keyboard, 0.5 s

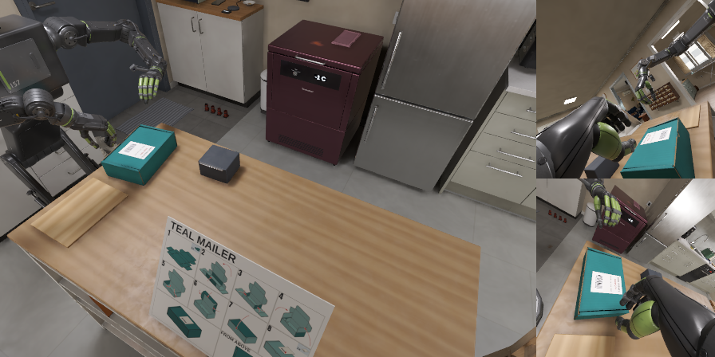R -538 660 801, -2 100 0, 74 1 67, 20, tips 14 29 125, 21 64 126, 4 65 125, -13 65 121, -28 67 110. L -481 673 1098, -2 60 -80, -9 80 60, 22, tips 15 -28 124, 21 -65 125, 4 -66 125, -13 -66 122, -27 -68 110. Base. Camera 1702, 2 71 70, 100 -3 0

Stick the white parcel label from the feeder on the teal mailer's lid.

L> a2 s1
